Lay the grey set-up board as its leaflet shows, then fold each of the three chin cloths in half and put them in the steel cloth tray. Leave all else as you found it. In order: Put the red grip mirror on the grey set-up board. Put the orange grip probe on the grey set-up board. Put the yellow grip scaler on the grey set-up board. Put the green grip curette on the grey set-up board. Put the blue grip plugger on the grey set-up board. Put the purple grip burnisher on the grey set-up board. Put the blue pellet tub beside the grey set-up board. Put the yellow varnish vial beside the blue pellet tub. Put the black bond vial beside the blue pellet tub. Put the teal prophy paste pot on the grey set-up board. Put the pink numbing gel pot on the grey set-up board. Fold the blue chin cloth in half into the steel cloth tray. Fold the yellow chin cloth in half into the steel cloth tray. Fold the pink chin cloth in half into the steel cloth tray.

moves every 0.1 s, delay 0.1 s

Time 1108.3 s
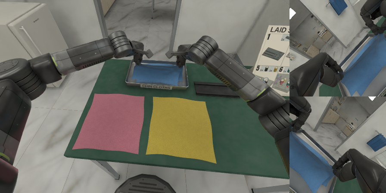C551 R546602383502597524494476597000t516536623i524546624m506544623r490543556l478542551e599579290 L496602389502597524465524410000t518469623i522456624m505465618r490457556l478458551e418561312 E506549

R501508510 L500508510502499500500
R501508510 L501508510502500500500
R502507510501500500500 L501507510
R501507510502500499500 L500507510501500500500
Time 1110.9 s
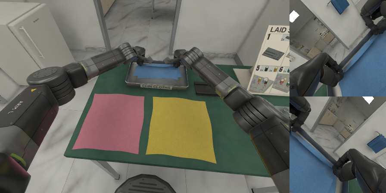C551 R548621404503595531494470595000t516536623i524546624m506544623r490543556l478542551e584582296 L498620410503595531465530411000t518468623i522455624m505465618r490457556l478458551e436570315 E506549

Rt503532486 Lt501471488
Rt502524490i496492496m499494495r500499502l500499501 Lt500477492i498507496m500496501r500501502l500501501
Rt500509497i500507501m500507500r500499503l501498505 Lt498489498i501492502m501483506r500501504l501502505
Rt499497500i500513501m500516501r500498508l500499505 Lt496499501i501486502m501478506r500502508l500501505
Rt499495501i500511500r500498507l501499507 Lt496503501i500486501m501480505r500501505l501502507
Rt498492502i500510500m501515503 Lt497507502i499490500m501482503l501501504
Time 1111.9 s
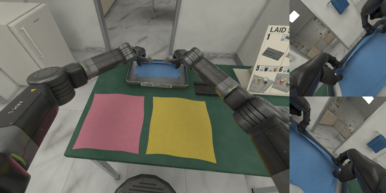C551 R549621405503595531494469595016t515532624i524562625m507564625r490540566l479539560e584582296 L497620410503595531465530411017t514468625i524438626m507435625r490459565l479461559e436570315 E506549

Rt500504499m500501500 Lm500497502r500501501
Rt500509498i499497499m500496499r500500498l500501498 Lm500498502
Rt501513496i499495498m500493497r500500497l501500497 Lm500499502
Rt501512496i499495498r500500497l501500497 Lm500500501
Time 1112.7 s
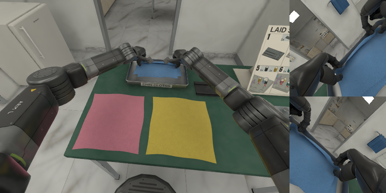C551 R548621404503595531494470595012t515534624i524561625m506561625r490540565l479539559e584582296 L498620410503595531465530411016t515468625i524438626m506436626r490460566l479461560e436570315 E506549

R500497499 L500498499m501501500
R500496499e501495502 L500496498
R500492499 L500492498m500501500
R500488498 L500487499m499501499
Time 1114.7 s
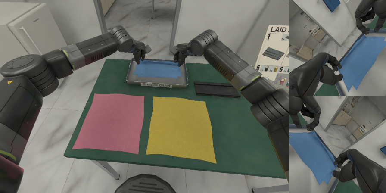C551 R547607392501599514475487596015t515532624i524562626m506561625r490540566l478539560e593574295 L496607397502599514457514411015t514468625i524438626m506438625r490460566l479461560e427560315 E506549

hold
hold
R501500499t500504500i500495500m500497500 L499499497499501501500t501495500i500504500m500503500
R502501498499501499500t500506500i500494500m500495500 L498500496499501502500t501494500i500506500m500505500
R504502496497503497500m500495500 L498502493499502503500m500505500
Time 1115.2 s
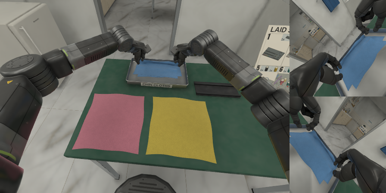C551 R547608392501599514476487596011t515534625i524559626m506560625r490540566l478539560e593574295 L496608397501599513456512411011t515466625i524440626m506440625r490460566l479461560e427560315 E506549

R505503494496504496500t501508497i499495498m500496498r500500499l501500499 L497503490498503504500t500495498i499503499m500502499
R506504493496505496500t500501500i500499500m500499500r500500501l501500500 L496504488497504504500t500499500i500501500m500501500
R506504493496505496500r500500501 L496504488497504505500
R506504494495505496500 L497504488497504505500
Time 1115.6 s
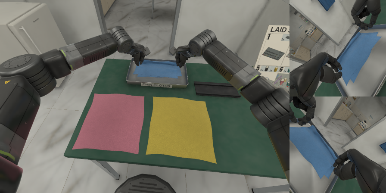C551 R550610390507599508481494598001t515540624i524555625m506556625r490540566l479539560e593574295 L495609393496599510452507413003t515461624i524444625m506443625r490460566l479461560e426560315 E506549

R506504494495504496500 L498504489497504505500
R506505495496504495500r500500499 L497504489497504505500
R505506495496504495500 L497505489497504505500
R503507496497503498500 L498506491498503503500
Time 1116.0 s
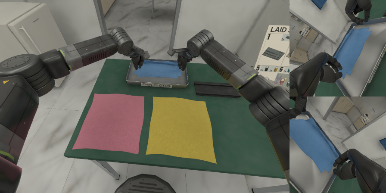C551 R553612387514599501487501599003t515538624i524556626m506556625r490540566l479539560e592573296 L493612389489599507447500415003t515462625i524444626m506444625r490460566l479461560e425559314 E506549

R502508497 L498509493499502502500
R501510498 L499511496
R501509499 L500511498
R500509499 L500509499
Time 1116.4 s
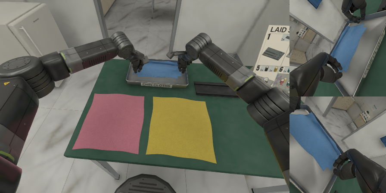C551 R554616387515599498489503599003t515538625i524556626m506556625r490540566l479539560e591574296 L493616387486599505445497417003t515462625i524444626m506444625r490460566l479461560e424561314 E506549

R500507499 L500508499
R500505498 L500505499
R500502499 L500503499
hold
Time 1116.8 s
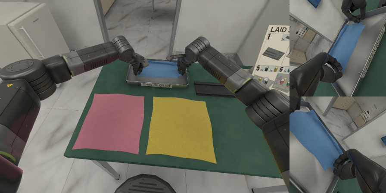C552 R554620387515599498489504599003t515538625i524556626m506556625r490540566l479539560e591576296 L493619386487599505445497417003t515462625i524444626m506444625r490460566l479461560e425563314 E506549

hold
hold
R499499499 L500499499
R499500499 L500500499
R500501499 L500501499
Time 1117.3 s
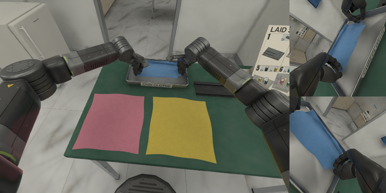C551 R553620387515599498489503599003t515538625i524556626m506556625r490540566l479539560e590576296 L493620387487599505445497417003t515462625i524444626m506444625r490460566l479461560e425563314 E506549

R500502498 L500502499
R500503498 L500503499
R500503499 L500504499
R500503499 L500503499
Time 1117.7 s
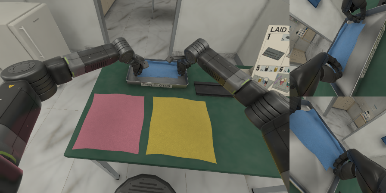C551 R553621387515599498489503599003t515538625i524556626m506556625r490540566l479539560e590576296 L492621387487599505445497417003t515462625i524444626m506444625r490460566l479461560e425563314 E506549

R499502499e499498501 L500502498e502498501
Ri500501500 L500502498
R500502499 L499502499i500499500
Ri500502500
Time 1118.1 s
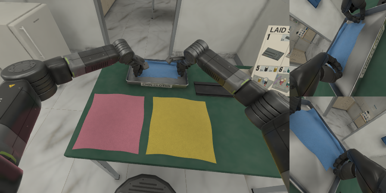C551 R553622387515599499489503599003t515538625i524554625m506556625r490540566l479539560e590576296 L493622387487599506445498417003t515462625i524445625m506444625r490460566l479461560e425563314 E506549

L499502499
hold
Li500498501
Ri500503501 Li500497501
R500501498
R500501497i501503501 L498502498
R500502496 L497502496i500497501
R499502494 L497502494
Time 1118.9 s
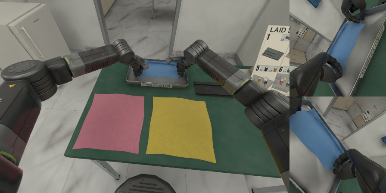C551 R553622387515599499489503599003t515538625i523556625m506556625r490540566l479539560e590576296 L493622387487599506444498417003t515462625i523445625m506444625r490460566l479461560e425563314 E506549

R498502493 L496502494i501498501
R497502493 L496502493
R497502493 L496502493
R498502493 L497502493
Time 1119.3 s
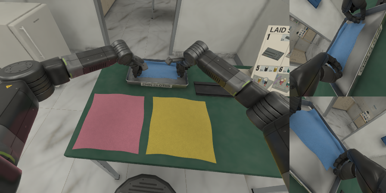C551 R552622385514599499489503599003t515538625i524556625m506556625r490540566l479539560e591577295 L492622385487599506445498417004t515462625i524443626m506444625r490460566l479461560e423563314 E506549

R498502493 L497502493i500499500
R498502493 L497502493
R498502493 L496502494i500500499
R498502493 L496502494
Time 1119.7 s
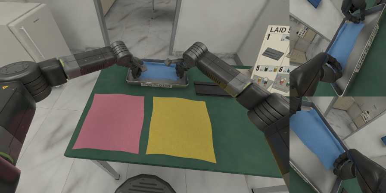C551 R551622383514599499489503599003t515538625i524556625m506556625r490540566l479539560e593577295 L491622383487599506445498417004t515462625i524443626m506444625r490460566l479461560e421563313 E506549

R498502493 L497502493
R498502492 L497501493i500500501
R498502493 L497501494
R499502494 L498501495
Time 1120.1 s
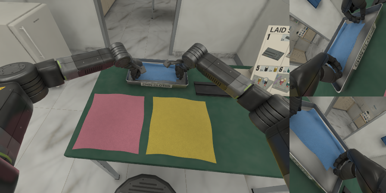C551 R550622381514599499489503599003t515538625i524556625m506556625r490540566l479539560e594578294 L490622381487599506444498417003t515462625i524444625m506444625r490460566l479461560e419564312 E506549

R499502496 L498502496
R499502497 Li501499500
hold
Ri500501501
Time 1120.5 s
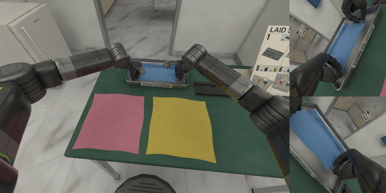C551 R550622379515599499489503599003t515538625i524556625m506556625r490540566l479539560e594578293 L489622380487599506445498417003t515462625i524445625m506444625r490460566l479461560e418564312 E506549

hold
Li500498501
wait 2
R500501498
R500500498
R500496498i501501500
R500493499 Li500497501
R499490498
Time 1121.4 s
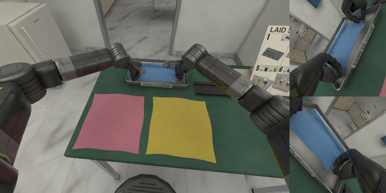C551 R550621379515599498489503599004t515538625i524557626m506556625r490540566l479539560e594578293 L489622380487599506445498417003t515462625i524445625m506444625r490460566l479461560e418564312 E506549

R498491497500499500500i500499500 Li501497501
R496494495500497500500
R495497493500495500500 Li501497501
R494498492500494500500 L499501498i501496501
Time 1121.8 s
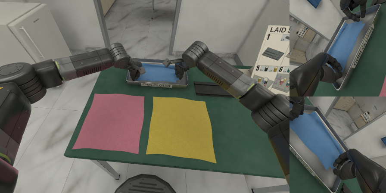C551 R549619378515599498487503599003t515538625i524556626m506556625r490540566l479539560e595577293 L489622380487599506445498417003t515462625i524445625m506444625r490460566l479461560e418563312 E506549

R494499492500494500500
R493500492500494500500
R493501492500495500500
R496503494500497500500
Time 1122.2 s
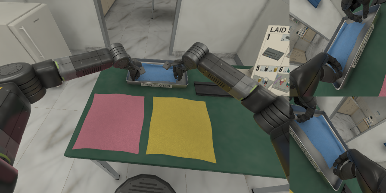C551 R546618375515599500479503598003t515538625i524556626m506556625r490540566l479539560e596578292 L489622379487599506445497417003t515462625i524444625m506444625r490460566l479461560e418563312 E506549

R498505496500498500500
R499506498
R500506499
R500504499
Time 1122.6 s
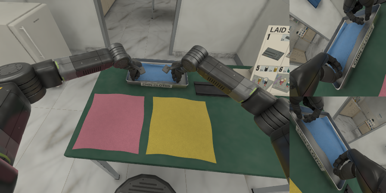C551 R545621374515599500475503597003t515538625i524556626m506556625r490540566l479539560e597579291 L489622379487599506445497417004t515462625i524444625m506444625r490460566l479461560e418563312 E506549

R500502499
Li500498501
R500501499i499500499
hold
hold
